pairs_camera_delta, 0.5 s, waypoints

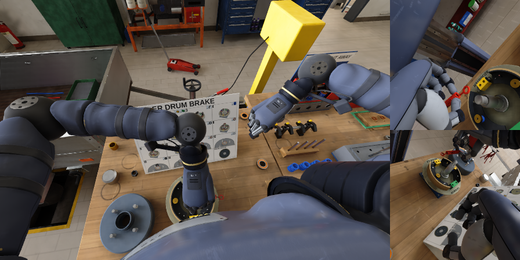R 215 14 483, 0 56 83, -87 41 -27, 13, tips 18 27 106, 17 66 107, 6 43 74, -10 41 66, -21 39 59. L 9 194 420, 20 56 80, 4 -83 56, 1, tips 18 -35 106, 19 -56 108, 7 -45 64, -10 -43 57, -21 -42 52. Base. Head -19 56. Camera 1499, 0 -56 -83

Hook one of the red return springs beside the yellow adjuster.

R: position x=+0 y=+0 z=+0 thumb thumb_x=+0 thumb_y=+0 thumb_z=+0 index index_x=+0 index_y=+0 index_z=+0 middle middle_x=+0 middle_y=+0 middle_z=+0 ring ring_x=+0 ring_y=+0 ring_z=+0 little little_x=+0 little_y=+0 little_z=+0 | L: position x=-35 y=+19 z=+6 rotation rx=+0.5 ry=-2.5 rz=-4.5 grip=-1 thumb thumb_x=+0 thumb_y=-4 thumb_z=-1 index index_x=+1 index_y=+5 index_z=-2 middle middle_x=+0 middle_y=+0 middle_z=-1 ring ring_x=+0 ring_y=+0 ring_z=-1 little little_x=+0 little_y=+0 little_z=-1 | head pan=+0.1 tilt=+0.0
